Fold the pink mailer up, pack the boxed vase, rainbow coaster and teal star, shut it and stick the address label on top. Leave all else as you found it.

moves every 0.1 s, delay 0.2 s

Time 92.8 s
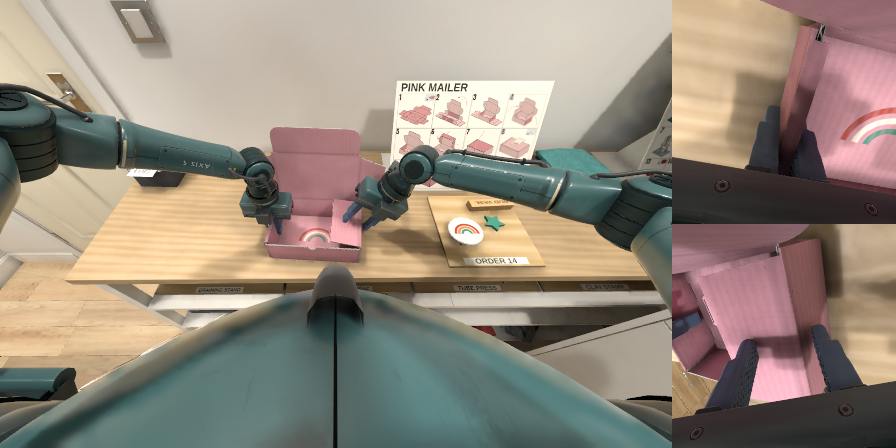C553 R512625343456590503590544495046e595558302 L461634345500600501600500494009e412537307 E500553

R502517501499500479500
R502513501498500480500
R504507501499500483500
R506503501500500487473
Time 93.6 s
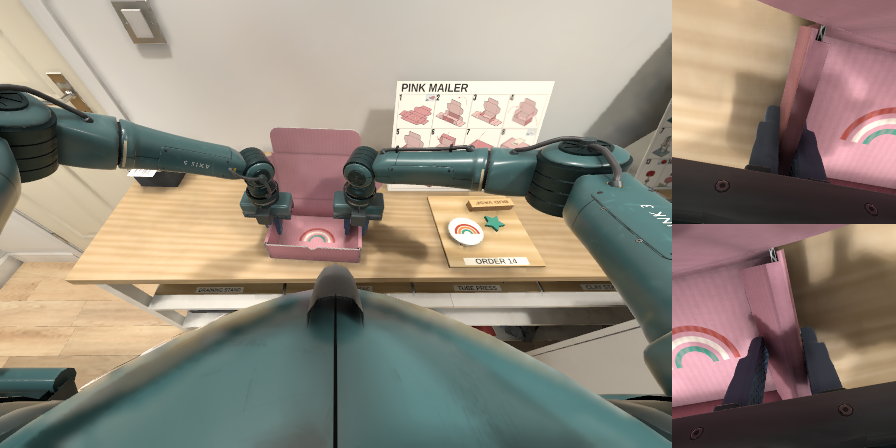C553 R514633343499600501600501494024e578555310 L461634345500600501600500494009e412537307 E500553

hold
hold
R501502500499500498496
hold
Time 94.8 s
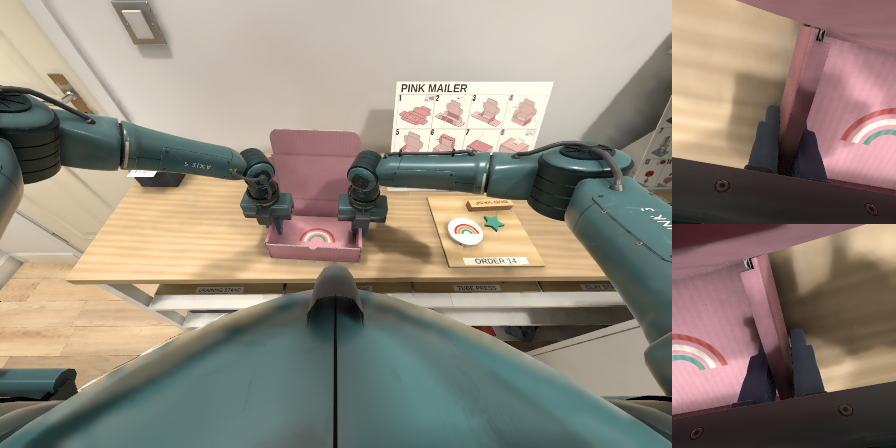C553 R517638342500600500600500493022e578557309 L460637345500600499600500494018e412538307 E500553

R499494499e499494502 L501493500
R500482500e504486502 L500482500
R500465500 L500466500
R502458499 L499458500
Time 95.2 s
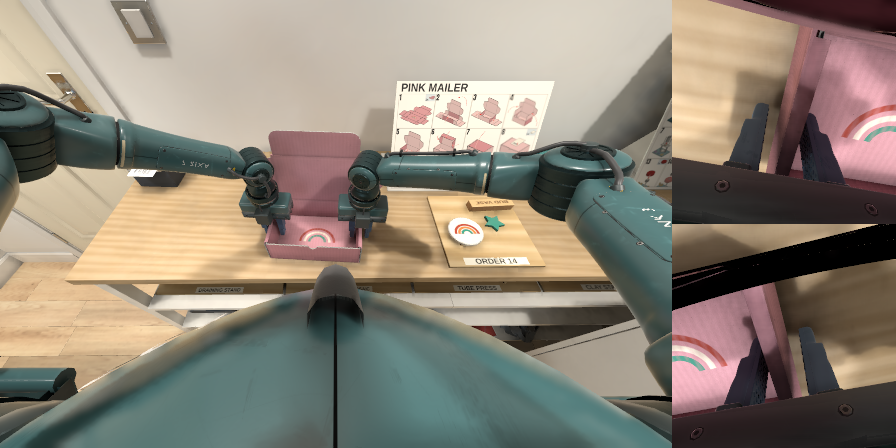C553 R516635342500600500600500494027e579554309 L461633345500600500600500494028e411535306 E500553

R504464498 L497464500
R508480500 L492480501
R511498500 L488498501
R508509500 L491509500
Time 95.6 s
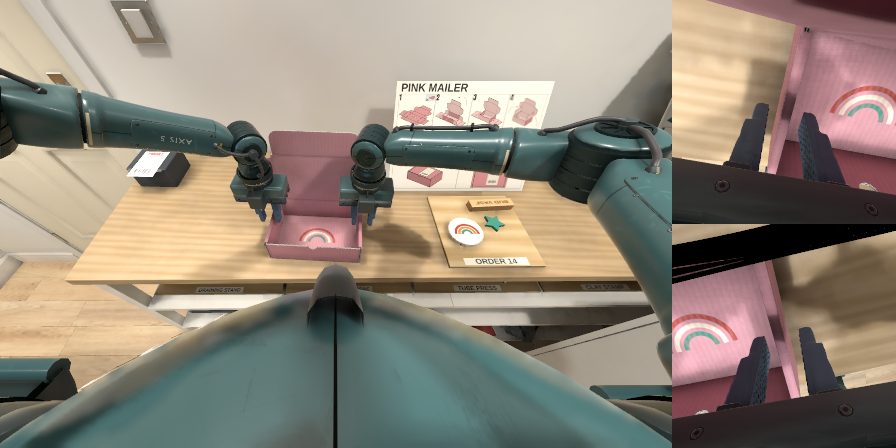C553 R518619342500600500600501494027e583547309 L460618345500600500600500494028e407528304 E500553

R503514500 L496514500
R500518500 L500518500
R500519500 L500519500e506507504
R501519500 L499519500
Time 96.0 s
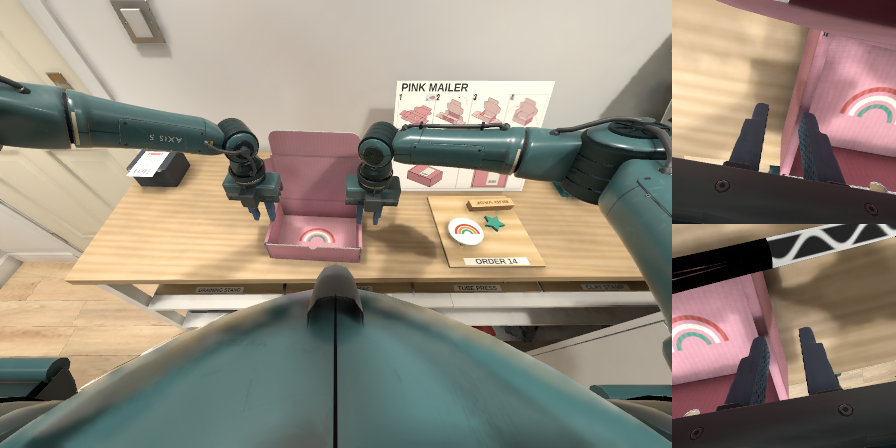C553 R520622343499600500600501494027e585549309 L457620345501600500600499494028e406530303 E500553

R501519500 L499519500
hold
hold
hold
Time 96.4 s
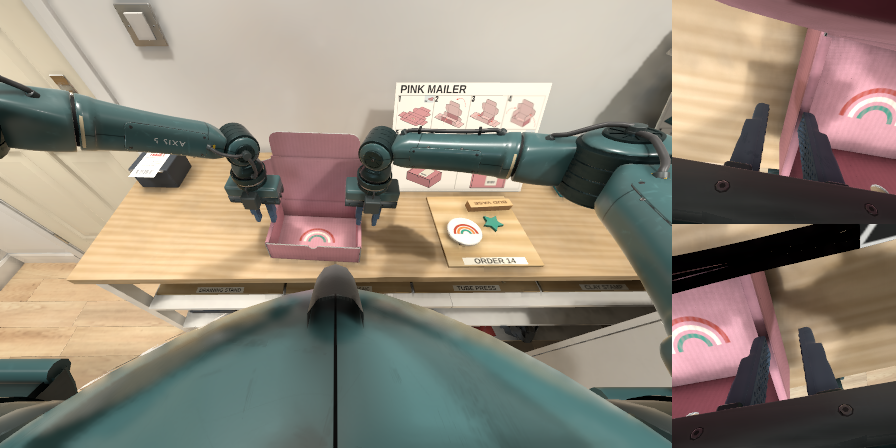C552 R520623344498600501600502494027e585550310 L457621347502600501600498493027e406530305 E500553

hold
R505496497503500497517e504492500 L497500499499496502500
R508476494506503497500e513479498 L496482498499492502513
R510471494506514498500 L495469499499488499500
R512480492503525499500 L495465498498485495500
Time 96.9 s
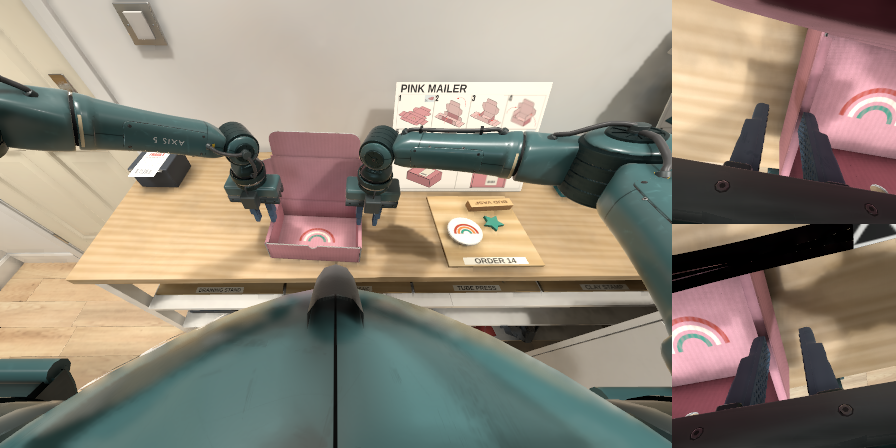C553 R521621341500600503600501493035e588545307 L456620344501600499600499497029e405527302 E500553

R515494494500530499500 L493474500495483491500
R518499497500530500500 L493480503493481489500
R522501498500530500500 L492481503493480488500
R528501500500529499500 L492481502494480488500
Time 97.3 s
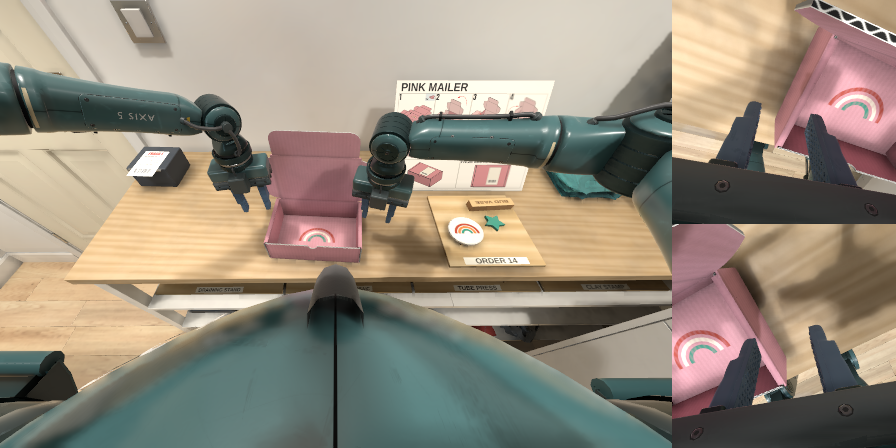C553 R527613339503600507591500459044e593543306 L454607344511599495598491519040e398524297 E500553

R540503509501525498500e519497489 L492481502493480488500
R551505518502520496500 L492482503493480488500
R557505523502518496500 L493482504494480488500
R558505523502518496500 L493482504494480488500
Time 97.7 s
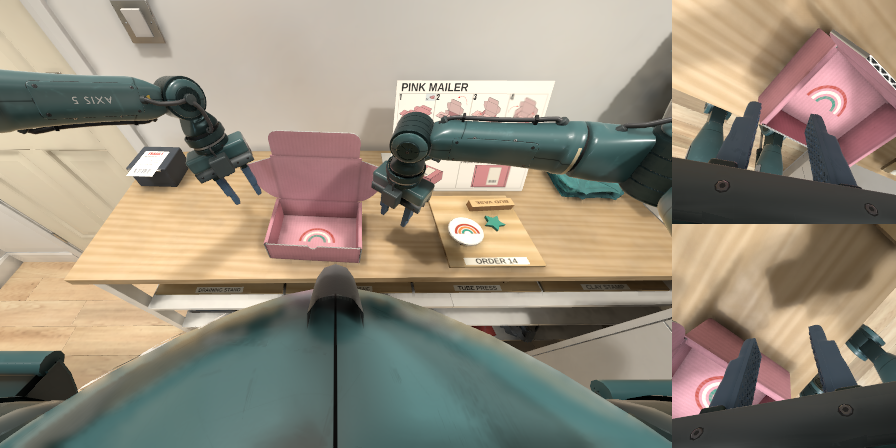C553 R541614341508600506569499428044e601543301 L450599346529595492585478548040e391525291 E500553

R557505524502517496500 L495483505493480488500
R557505524502517496500e511498491 L497485507492480488500e492502491
R556505524503517496500e508497494 L500486510490481489500e497500496
R556504525503517495500 L502485513488482490500
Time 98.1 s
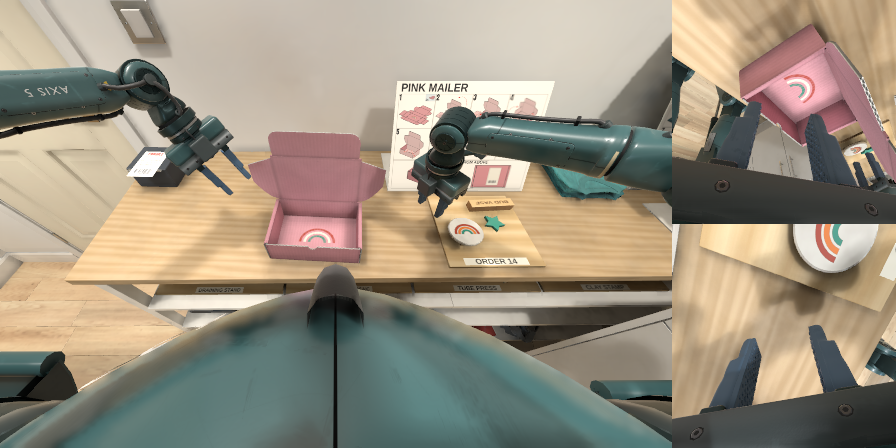C553 R565616351515599505548497412044e608543296 L448592347548588494562471573040e385527286 E500553

R556505524502517495500 L505487515487483490500
R556505524502517496500 L507489517486484490500
R556505524503517496500 L509491518485484490500
R552504523503516496500 L511490520485484490500
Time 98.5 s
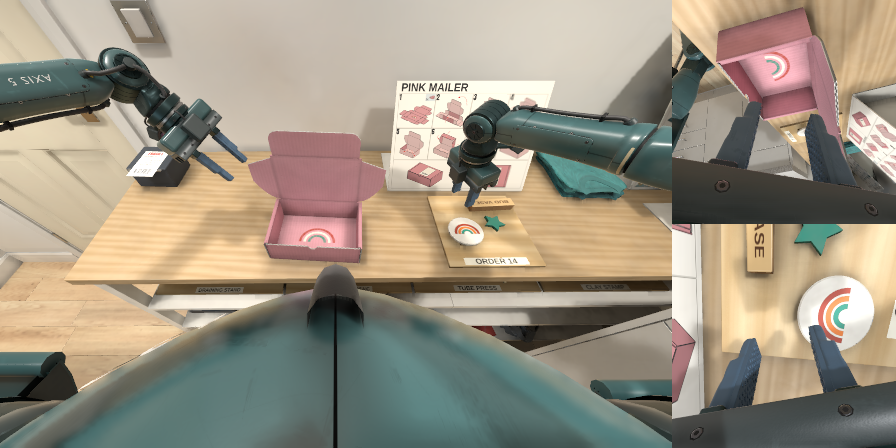C553 R590618361523597503524498403044e609544295 L449585353562578494536478591040e387528289 E500553

R533503515502510497500 L511491520485484490500
R511501506 L510492519486485491500
L506494511492490495500
L503498504
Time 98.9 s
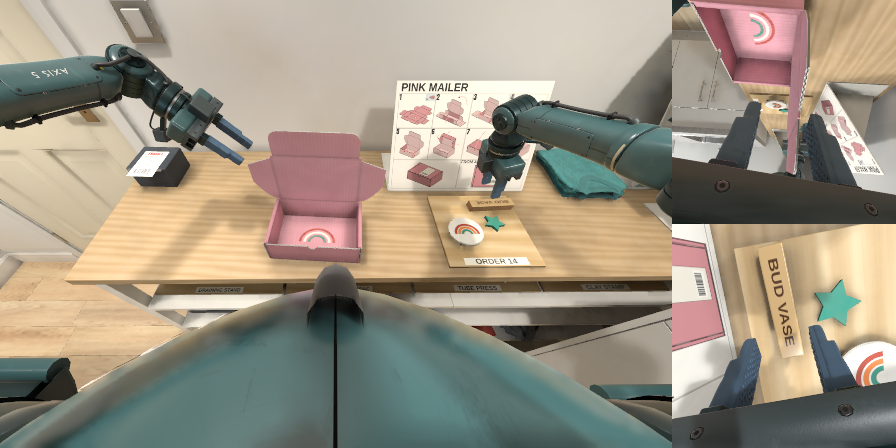C553 R607620368527596501506500400044e606546297 L453581361574567494512496599040e393531294 E500553

hold
L500501500500500500500
R502501501
R511507501e499500501 L499500500
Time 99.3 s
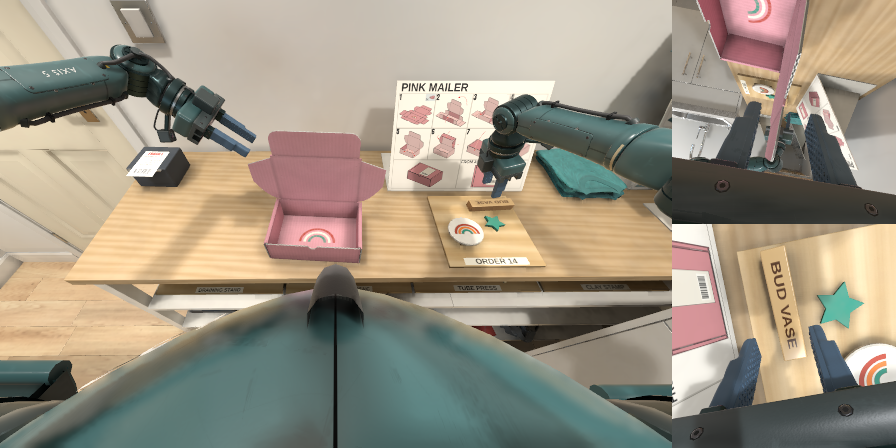C553 R607620368528596502506500400044e606546297 L454580363576564495506500600040e393531294 E500553

R520515500
R525519500
R523521501
R516524501
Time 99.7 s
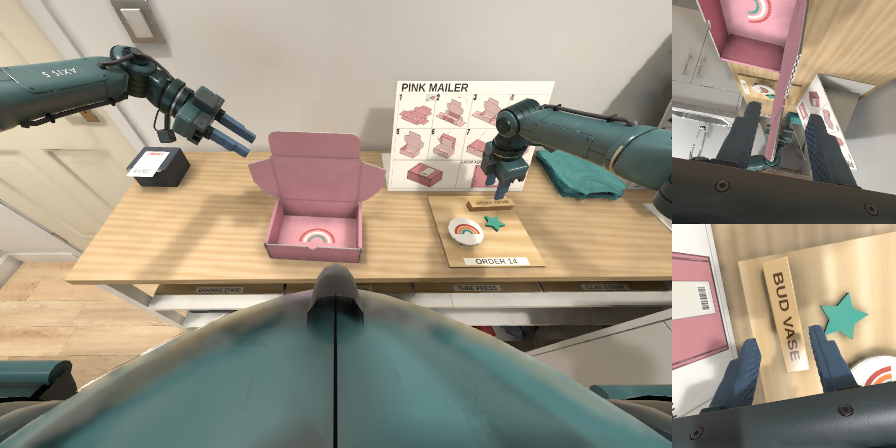C553 R613624368528596502506500400044e606548297 L454580363576564495506500600040e393531294 E500553

R509527501500500500500
R504521501
R501513500
hold
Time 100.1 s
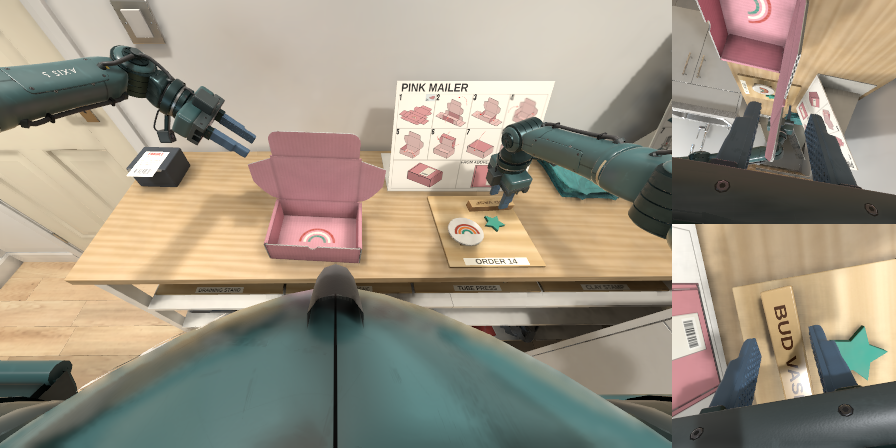C553 R619634368528596501506500400044e602554298 L454581363576564495506500600040e393531294 E500553

hold
hold
R500500500500500500492
hold
R500500500500500500492
